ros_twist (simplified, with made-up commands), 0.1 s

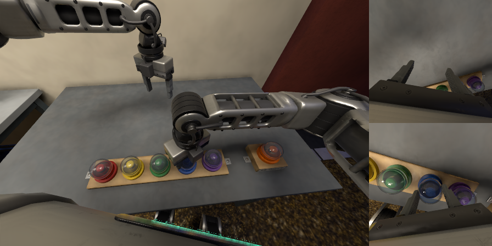R 272 34 57, 0 0 -100, 71 -71 0, 56. L 469 170 156, 0 0 -100, -30 -95 1, 80. Base. Head 10 51. Camera 115 13 431, 62 11 -77, 18 -98 0

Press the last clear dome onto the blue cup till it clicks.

right_twist: {linear: {x: -0.002, y: 0.000, z: -0.007}, angular: {x: 0.00, y: 0.00, z: 0.00}}
right_gripper: {position: 0.049}
left_twist: {linear: {x: 0.000, y: 0.000, z: 0.000}, angular: {x: 0.00, y: 0.00, z: 0.00}}
left_gripper: {position: 0.080}
cmd_vel: {linear: {x: 0.000, y: 0.000}, angular: {z: 0.00}}
head: {pan: 0.00, tilt: 0.00}
